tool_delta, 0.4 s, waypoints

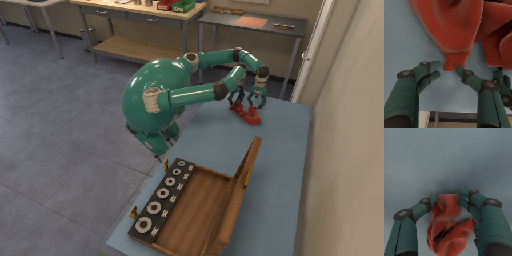R 278 899 1244, 0 100 1, 83 -1 56, 40, tips 0 -29 145, 12 28 147, -12 28 147. L 401 897 1205, 0 100 0, -92 0 40, 29, tips 0 24 145, 12 -23 146, -12 -23 146. Base. Camera 931, 0 67 74, 100 0 0

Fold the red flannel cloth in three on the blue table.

R500499517500500499501t500500500i500500500m500501499 L501500517500500500501t500500500i500499500m500500500 B500500500
